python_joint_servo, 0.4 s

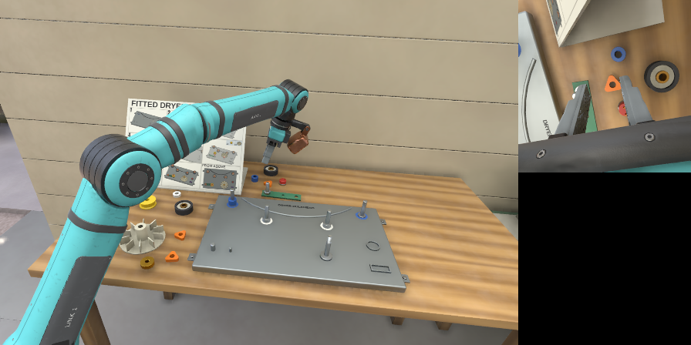R joints 16 29 62 14 99 55, 885 -174 115, -11 28 -95, 94 35 0, 37. Camera 29 -547 595, 78 36 -50, 44 -90 4
arm.servo_j([0.272, 0.505, 1.076, 0.245, 1.735, 0.959])
arm.gripper.move(0.037)

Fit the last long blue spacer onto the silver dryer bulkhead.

arm.servo_j([0.271, 0.493, 1.190, 0.350, 1.598, 1.164])
